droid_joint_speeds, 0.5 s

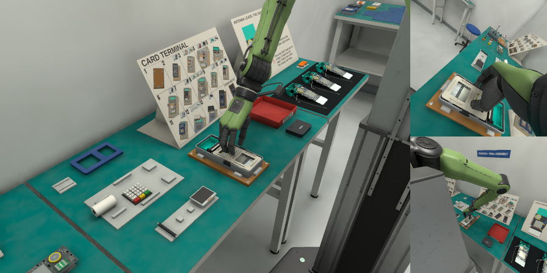R joints -56 51 106 -11 46, 192 -369 889, 0 0 -100, 99 10 0, 36, tips 15 21 124, 24 72 125, 6 72 125, -10 40 66. Torso joints 902. Base. Camera 791 93 1443, -59 -57 -57, -70 71 0

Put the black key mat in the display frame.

[0.04, 0.37, -0.07, 0.05, 0.37, 0.51, 0.000, -0.010, 0.000, 0.000, 0.010, 0.000, 0.000, 0.010, 0.000, 0.000, 0.000, 0.000, 0.005, 0.000, 0.000, 0.000]
